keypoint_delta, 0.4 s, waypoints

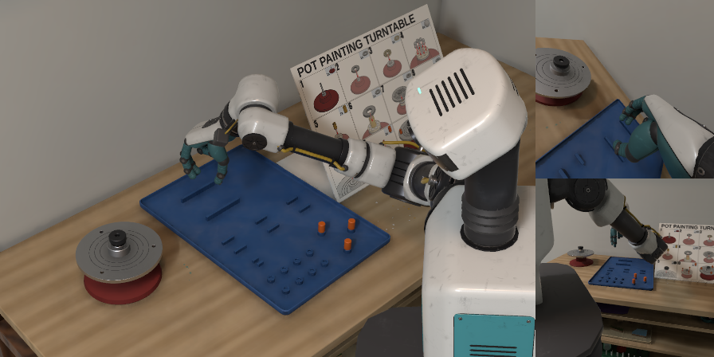R -120 1052 1356, 0 100 0, -89 0 45, 36, tips 15 21 124, 24 72 125, 7 72 125, -10 40 66, -21 39 59. Base. Camera 1930, 0 62 79, 100 0 0

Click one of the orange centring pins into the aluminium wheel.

R500500499504499498496499502t500500500i500500500r500500500l500500500 B532570389
